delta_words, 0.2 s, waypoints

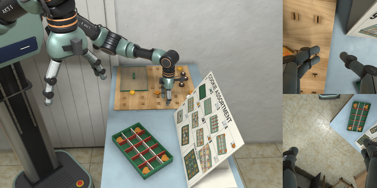R -160 361 484, 0 100 0, 70 0 72, 126, tips 0 -75 146, 12 74 147, -12 74 147. L 125 819 975, 0 100 0, 10 0 -99, 40, tips 0 29 146, 12 -28 147, -12 -28 147. Base. Camera 1741, 0 63 78, 100 0 0

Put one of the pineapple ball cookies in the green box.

R right 0 tipaway 0i500500500m500500500 L right 6 down 1 away 55 tipaway 0 open 1t500500500i500500500m500500500 B500500500
